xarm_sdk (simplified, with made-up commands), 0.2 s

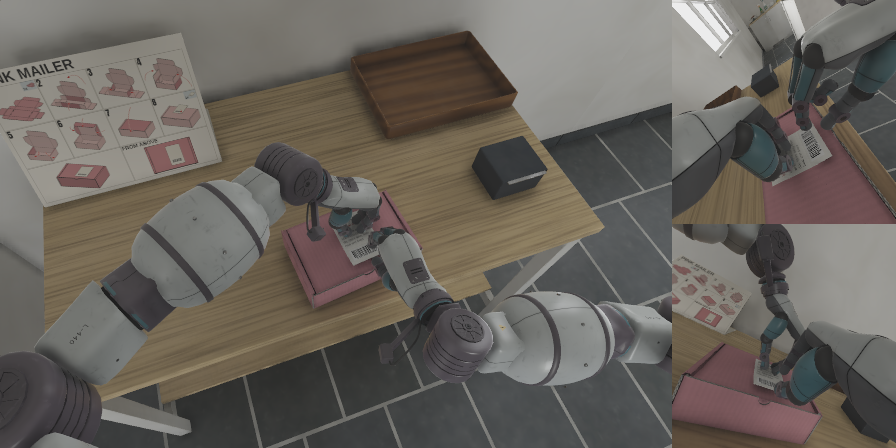R 641 -68 916, 59 6 -81, 81 -8 58, 5, tips 21 40 154, 24 76 155, 9 54 93. L 722 -51 894, -1 0 -100, -13 99 0, 9, tips 24 -43 152, 30 -72 153, 6 -73 153. Base. Camera 329 132 1658, 47 -17 -87, -33 -94 1
right.set_servo_cartesian([640.7, -68.3, 916.5, 144.3, -5.8, 88.2])
right.set_gripper_position(35)
right.move_thumb(21.3, 39.9, 153.6)
right.move_index(23.8, 76.2, 154.7)
right.move_middle(8.7, 54.2, 92.7)
left.set_servo_cartesian([722.1, -51.4, 893.5, 179.7, -0.4, -172.8])
left.set_gripper_position(63)
left.move_thumb(23.7, -43.5, 152.0)
left.move_index(29.7, -72.1, 153.5)
left.move_middle(5.8, -73.3, 153.2)
base.move(0.0, 0.0, 0.0)

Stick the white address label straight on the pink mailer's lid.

right.set_servo_cartesian([640.4, -87.2, 918.8, 139.2, -6.6, 87.4])
right.set_gripper_position(86)
right.move_thumb(21.3, 34.9, 153.6)
right.move_index(22.8, 81.2, 154.8)
right.move_middle(8.7, 54.2, 93.3)
left.set_servo_cartesian([723.7, -51.5, 893.5, 180.0, -0.5, -172.8])
left.set_gripper_position(100)
left.move_thumb(21.8, -40.5, 153.0)
left.move_index(29.7, -76.2, 154.5)
left.move_middle(5.8, -76.8, 154.2)
base.move(-0.1, 0.0, 0.0)
